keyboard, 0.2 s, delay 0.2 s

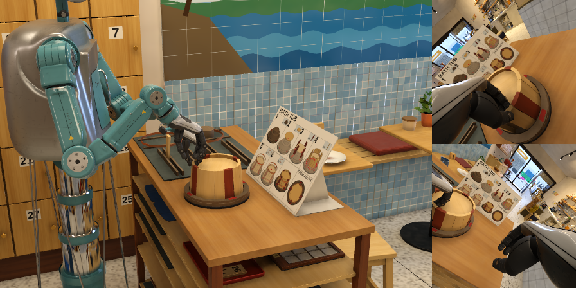R -88 601 1614, 0 100 1, 97 0 24, 19, tips 15 30 125, 21 64 126, 4 64 125. L -90 731 1879, -3 100 2, -100 -3 -5, 6, tips 16 -36 124, 21 -57 125, 5 -56 126. Base. Camera 864, 0 33 94, 100 1 0

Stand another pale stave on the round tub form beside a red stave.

L> z6 thumb 0 3 0 index 0 -2 0 middle 0 -2 0
